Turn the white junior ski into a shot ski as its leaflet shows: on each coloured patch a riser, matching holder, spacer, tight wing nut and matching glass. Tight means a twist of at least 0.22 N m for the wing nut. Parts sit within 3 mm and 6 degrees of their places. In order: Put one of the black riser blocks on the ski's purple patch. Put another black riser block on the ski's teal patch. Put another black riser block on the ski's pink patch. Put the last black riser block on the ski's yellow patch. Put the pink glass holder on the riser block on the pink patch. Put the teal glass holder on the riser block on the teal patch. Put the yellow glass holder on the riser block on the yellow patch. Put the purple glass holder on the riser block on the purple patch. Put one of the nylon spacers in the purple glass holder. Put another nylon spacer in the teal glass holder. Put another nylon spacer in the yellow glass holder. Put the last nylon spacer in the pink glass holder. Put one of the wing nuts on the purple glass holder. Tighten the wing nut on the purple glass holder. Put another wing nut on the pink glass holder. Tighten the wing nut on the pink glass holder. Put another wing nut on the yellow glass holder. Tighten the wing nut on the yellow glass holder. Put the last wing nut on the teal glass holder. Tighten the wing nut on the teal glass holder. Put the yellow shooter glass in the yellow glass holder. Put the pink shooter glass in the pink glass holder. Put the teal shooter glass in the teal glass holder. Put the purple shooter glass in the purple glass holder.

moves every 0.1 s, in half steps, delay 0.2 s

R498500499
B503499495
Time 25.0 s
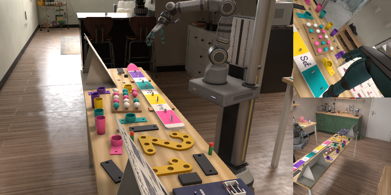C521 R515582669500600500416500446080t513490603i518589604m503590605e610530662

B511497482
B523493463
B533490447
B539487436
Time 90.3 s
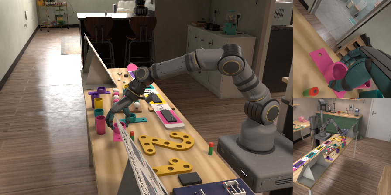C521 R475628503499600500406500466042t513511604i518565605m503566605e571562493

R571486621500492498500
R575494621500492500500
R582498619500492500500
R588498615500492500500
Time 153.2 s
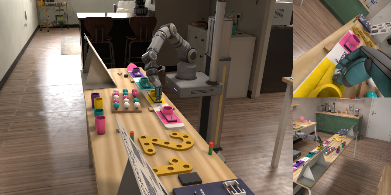C521 R516640602505600498524497403012t512525604i518550606m503550605e533569696

R500498502t500498500i500502500m500502500
R498494502t500497500i500503500m500503500
R498478502t500495500i499506499m500506500
R498460500t500497500i499504499m500503500
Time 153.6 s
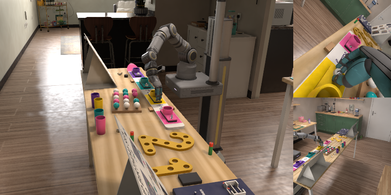C521 R517640602505600498526497403016t512524604i518553606m503552605e533570696

R500446500502500506500t500496500i500505499m500504500
R502444500502500510500t500499500i500503500
R502458502502500510500
R500476502502500506500m501501500
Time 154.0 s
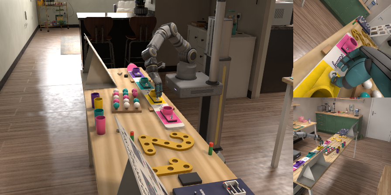C521 R516634602504600499526498403025t512520604i518558605m503557605e534568696

R498490502
hold
R500498502
Ri500499500
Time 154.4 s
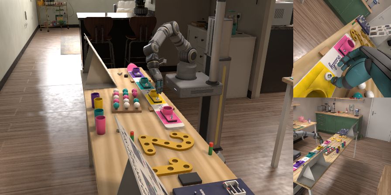C521 R516630602500600500526500403026t512519604i518559605m504558605e537566697

B500503500
B501510500
B503522500
B505535500
B506546499
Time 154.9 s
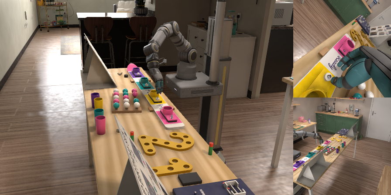C521 R517630601500600500526500403026t512519604i518558605m504558605e537566695

B507555499
B508562499
B509568499
B510571499
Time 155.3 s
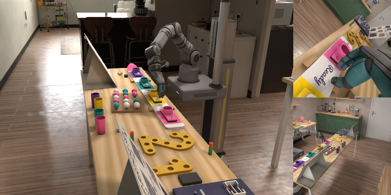C521 R519630584500600500526500403026t512519604i518558605m504558605e539566679

B510572499
B509570500
B508565500
B508559499
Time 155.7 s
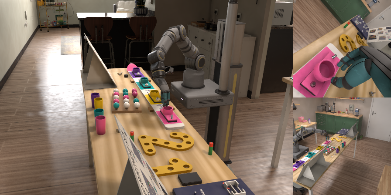C521 R522630556500600500526500403026t512519604i518558605m504558605e543566651

B507551499
B505541499
B504530500
B502517500
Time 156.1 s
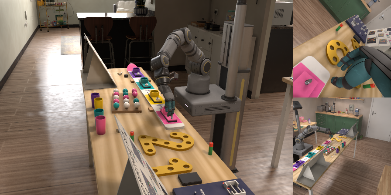C521 R525630532500600500525500403026t512519604i518558605m504558605e546566627

hold
hold
hold
hold
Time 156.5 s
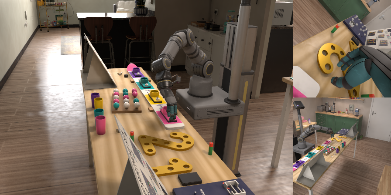C521 R526630524500600500525500403026t512519604i518558605m504558605e547566619

R480490509500508500500
R457482521500518500500
R423478536500530500500
R399484547500540500500
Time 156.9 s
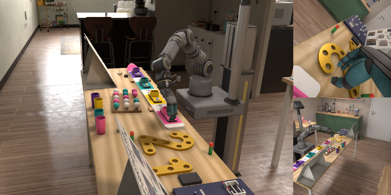C521 R526630525500600500525500403026t512519604i518558605m504558605e547566619

R382490554500544500500
R374494558500548500500
R370496560500550500500
R368498560502550500500
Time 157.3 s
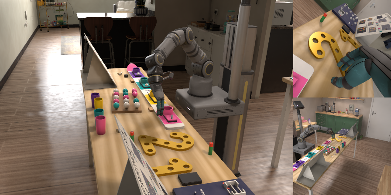C521 R512627531501600500506500400026t512519604i518558605m504558605e546564623

R370500560502550500500
R370500560502550500500
R370500560500550502500
R370500560500550502500
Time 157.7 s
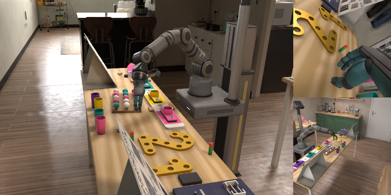C521 R491627541501600501478501402026t512519604i518558605m504558605e543565625

R370504560500548502500
R372510560500548500500
R382522554500546500500
R397532547500542502500
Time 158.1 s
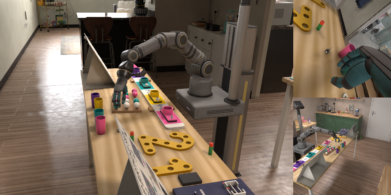C521 R470627551501600501452501412026t512519604i518558605m504558605e539570625

R427542534500534502500
R455544521500524502500
R480534511
R492518504
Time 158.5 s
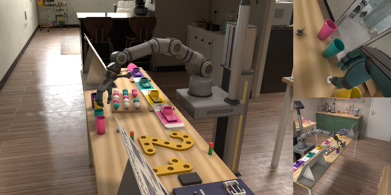C521 R452632559501600501432501426026t512519604i518558605m504558605e533578623

hold
hold
hold
hold
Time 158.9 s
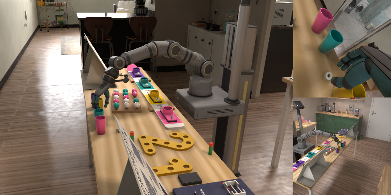C521 R450636560501600501428501430026t512519604i518558605m504558605e532580622

R500498500
R502496500500502500500
hold
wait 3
R500514502
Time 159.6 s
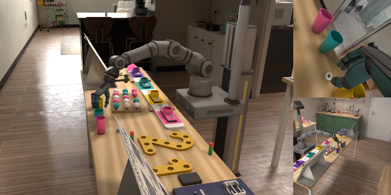C521 R450636560501600501428501431026t512519604i518558605m504558605e532580622

R500530502
R500544502
R498546502
R500542502
R500534502t501502500i500497500m500497500
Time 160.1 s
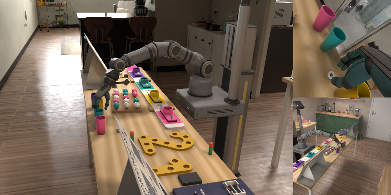C521 R450640560501600501428501431026t512519604i518558605m504558605e532581622

R500524500t501505500i500495500m500495500
R500516500i500494500m500495500
R500510500t500504500i500494500m500494500
Rt500503501i500494500m500494500
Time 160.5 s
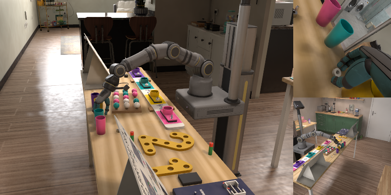C521 R450646560501600501428501431022t513521604i518556606m504556606e531582622

Rt500503501i500494500m500494500
Rt500499500i500493499m500500499
Rt500504499i500496499m500498499
Rt500509497i500495498m500497498
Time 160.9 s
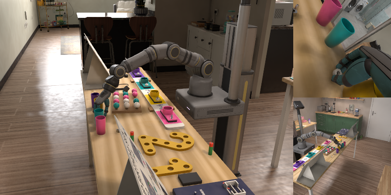C521 R450646560501600500428501431014t513523605i518551606m504551606e531583622

R502494502502496498500t501513497i499495498
R504470502502492498500
R514442500500484500500t501511497i499493498m500495499
R530412497500474500500
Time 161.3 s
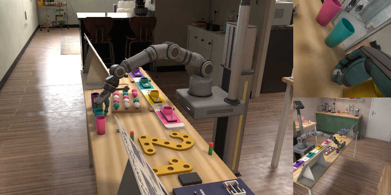C521 R450646560501600500428501431013t513524605i518549606m504550605e531583622

R558406492500464500500i500492497m500495498
R586414487500458500500
R612436485500456500500
R628458482500456500500
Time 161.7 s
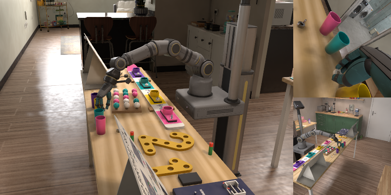C521 R454635559501600501437501423012t513525605i518550606m503550606e532578624

R635476480500454498500
R639490480500454498500
R639496480500454498500
R639498480500454498500
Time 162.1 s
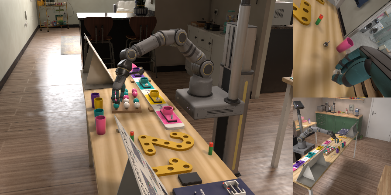C521 R473627556500600501457501410012t513525605i518549605m503550605e540565630

R639500478500454498500
R639500480500454498500
R639502480500454498500
R637504480500454498500
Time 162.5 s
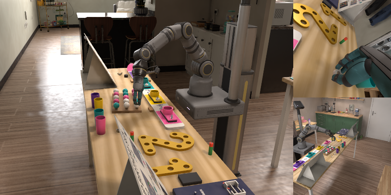C521 R495626552500600501482501402012t513525605i518549605m503550605e547558634

R629512480500456498500
R618520482500460498500
R592530487500468500500
R560538492500476500500
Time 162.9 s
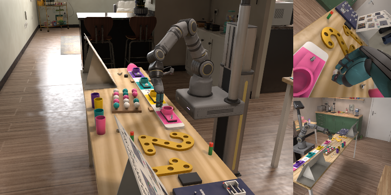C521 R518627548500600501508501400012t513525605i518549605m503550605e553555636

R532536497
R512524500
R504510502500498498500
hold
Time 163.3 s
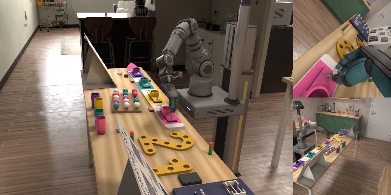C521 R530633546500600501523501403012t513525605i518549605m503550605e553555635

hold
R498500500
hold
hold
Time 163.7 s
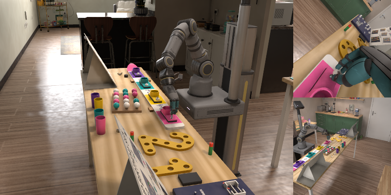C521 R531634546500600501524501403012t513525605i518549605m503550605e552555635

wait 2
R500502502498500502500
R500506502498500504500
R500510502
R498512502
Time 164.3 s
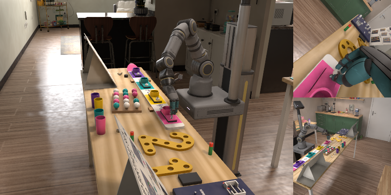C521 R531635546500600501524501403012t513525605i518549605m503550605e552555635

R498514500
R498514502
R500516502
R500516502
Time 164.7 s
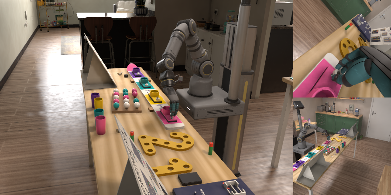C521 R531637546499600500524501403012t513525605i518549605m503550605e552555635

R500514500
R498512500
hold
hold
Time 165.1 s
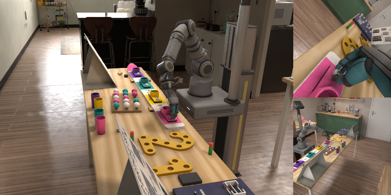C521 R531639546499600500524501403012t513525605i518549605m503550605e551556634

hold
R500500502t499511497i499494498m501496499
hold
Rt500506498i499497499m500498499
R500498502500498500500t501500500i501500500m499500500
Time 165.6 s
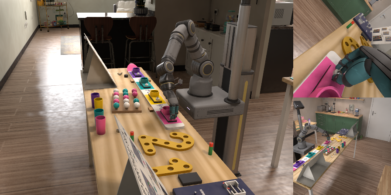C521 R530640546499600500524501403012t513525605i518549605m503550605e550557634

Rt501499500i500501500m499501500
R498498502500496500500t501499500i500502500m500502500
R498496500t500498500i500502500m500502500
Rt500497500i500503500m500503500
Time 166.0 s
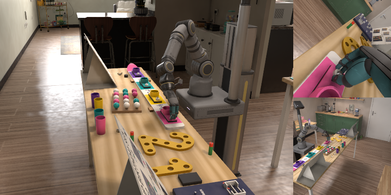C521 R531640546499600500524501403014t513523605i519550606m503551606e550556634

R498482502t500496500i500507500m500506500
R498462502500502500500t500498500
R480442513498510500500t500501500i500504500m501503500
R453434529498522498500
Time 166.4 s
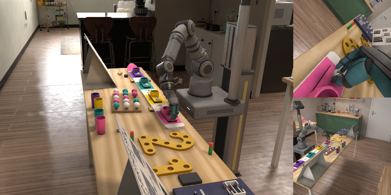C521 R531639546499600500526501403020t513521605i518553606m503554606e550557634

R419442548498534498500
R398456561500540498500
R384474569500544500500i499500500
R378486574500544500500
